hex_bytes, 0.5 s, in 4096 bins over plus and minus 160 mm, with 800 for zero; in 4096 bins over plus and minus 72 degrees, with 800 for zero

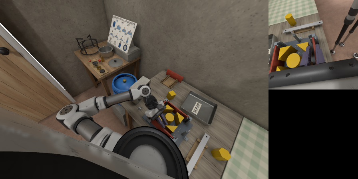R 168 517 160, 52 62 -59, -74 -1 -67, 14. Base. Camera 1434, 0 79 62, 100 0 0

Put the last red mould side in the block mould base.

800800800800800800DE8895924706
